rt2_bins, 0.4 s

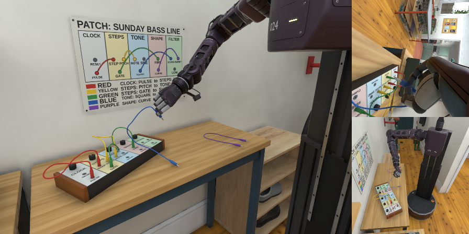R 386 -260 196, 72 -14 -68, 20 98 0, 0, tips 15 29 91, 17 45 92, 6 37 53, -9 36 47, -18 35 42. Base. Camera 365 401 378, -7 -96 -28, -100 8 -2

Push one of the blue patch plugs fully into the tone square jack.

0 181 142 95 121 93 130 255 128 128 128 128 128 128 128 128 128 128 128 128 128 128 128 128 128 128
